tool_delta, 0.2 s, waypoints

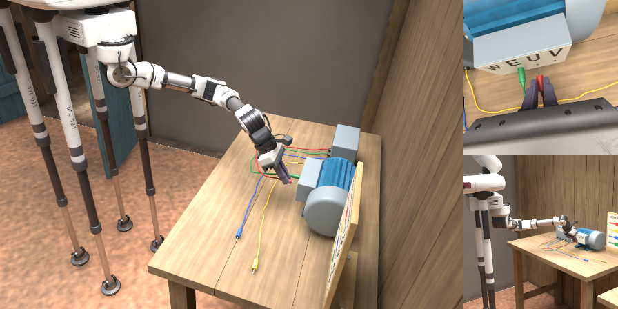R 202 701 893, 54 81 -20, -35 0 -94, 12. Base. Camera 795, 2 57 82, 100 -3 0

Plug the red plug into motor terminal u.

R506500505499499500488 B500500500
